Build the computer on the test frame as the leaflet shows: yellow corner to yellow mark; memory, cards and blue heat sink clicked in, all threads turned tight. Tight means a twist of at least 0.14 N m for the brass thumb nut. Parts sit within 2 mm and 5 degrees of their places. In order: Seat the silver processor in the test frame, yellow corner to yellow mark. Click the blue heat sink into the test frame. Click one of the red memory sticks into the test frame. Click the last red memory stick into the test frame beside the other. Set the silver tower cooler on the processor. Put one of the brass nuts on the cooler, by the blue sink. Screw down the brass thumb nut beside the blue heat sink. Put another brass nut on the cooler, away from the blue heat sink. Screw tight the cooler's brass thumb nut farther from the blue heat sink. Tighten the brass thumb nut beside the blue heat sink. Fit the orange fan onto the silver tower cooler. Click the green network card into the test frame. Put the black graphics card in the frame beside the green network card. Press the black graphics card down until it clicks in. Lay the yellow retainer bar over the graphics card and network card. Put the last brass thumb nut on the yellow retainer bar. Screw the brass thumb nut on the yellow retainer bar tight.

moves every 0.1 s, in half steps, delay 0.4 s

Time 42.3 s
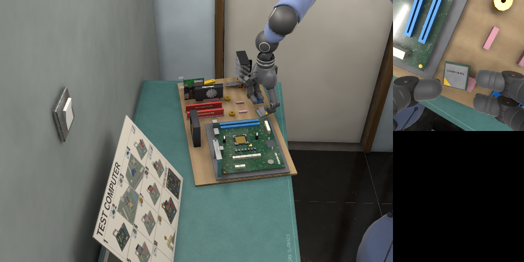C542 R552774586499600499452501588035t500470659i515528660m485528660e624652662

R503512500502502501500
hold
hold
Rm500501501
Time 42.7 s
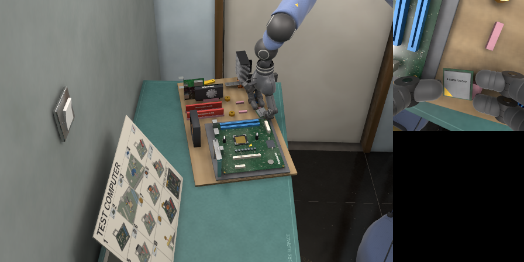C542 R552780585500600498461502592034t500471658i515528660m485528660e622656663

Rt500499502
Rm500501502
hold
hold
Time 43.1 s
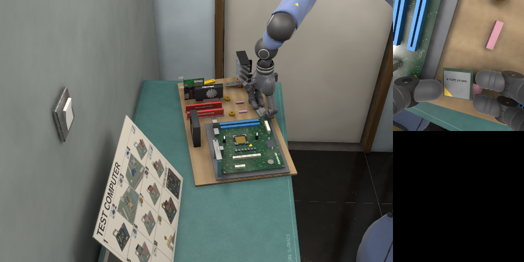C542 R552780585500600497461502592034t500471658i515528660m485527659e622656663

Rt500499503m500502502
Rt500496503i500502500m500504502
R502492497503504502500m500505502
R502470497505510504500t500495502e509480491
R502462497505532506500m500503501e511480495
R505472496505560511500t500500499m500499500e506494505
R505488496505576514500m500498499e499504504
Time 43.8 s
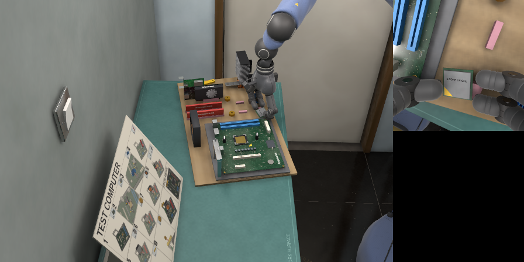C542 R552780585500600498462502593037t500470659i515529660m485529660e622656663

R502492497507580515500t500502499e490506490
R504492495511580513500m500499499e484498474
R502492494512580511500e478496462
R502492494513580509500e472496453
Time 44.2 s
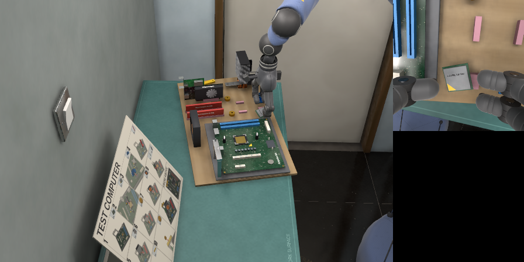C542 R552775585493600502499498600041t500467660i515530660m485531661e624653663

R502494494513580507500e477474429
R501496496513572507500e483466421
R501494496512562504500e485472425
R501494498509546501500e491474437
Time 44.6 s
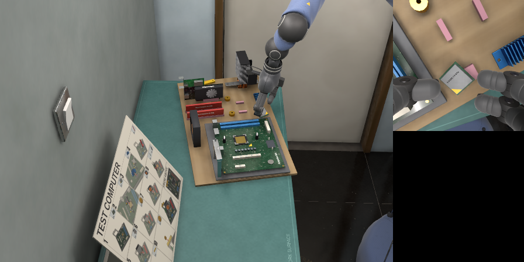C542 R552774585490598515556494583039t500468659i515530660m485530660e620652656

R501494498507530500500
R501496498504516501500
hold
R501498498
